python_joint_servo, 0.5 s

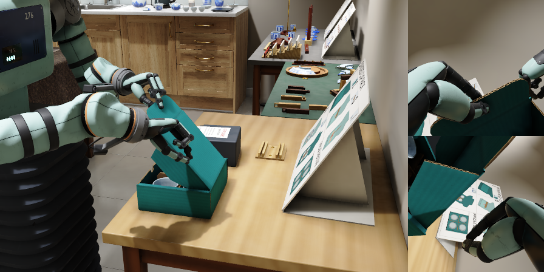R joints 39 57 -43 111 56 -35 -10, 535 -144 159, 64 7 -77, 27 91 31, 0, tips 13 33 103, 14 44 104, 5 37 61. L joints 19 12 -45 128 -12 -67 77, 434 -25 219, 64 -44 -63, -70 -1 -71, 0, tips 13 -33 104, 14 -43 105, 5 -38 52. Torso joints 296. Base. Camera 781 -904 521, -25 89 -37, 96 26 -1
right.servo_j([0.686, 0.987, -0.750, 1.938, 0.976, -0.616, -0.171])
right.gripper.move(0.000)
right.move_thumb(0.013, 0.033, 0.103)
right.move_index(0.014, 0.044, 0.104)
right.move_middle(0.005, 0.037, 0.061)
left.servo_j([0.325, 0.212, -0.779, 2.230, -0.216, -1.163, 1.353])
left.gripper.move(0.000)
left.move_thumb(0.013, -0.033, 0.104)
left.move_index(0.014, -0.043, 0.105)
left.move_middle(0.005, -0.038, 0.052)
torso.move(0.296)
base.move(0.000, 0.000, 0.000)

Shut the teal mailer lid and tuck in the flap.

right.servo_j([1.019, 0.775, -0.946, 1.407, 1.838, -0.707, -0.677])
right.move_thumb(0.013, 0.032, 0.103)
right.move_index(0.013, 0.047, 0.105)
right.move_middle(0.005, 0.036, 0.062)
left.servo_j([0.325, 0.213, -0.779, 2.230, -0.216, -1.162, 1.352])
left.move_thumb(0.015, -0.054, 0.095)
left.move_index(0.019, -0.021, 0.095)
left.move_middle(0.005, -0.038, 0.053)
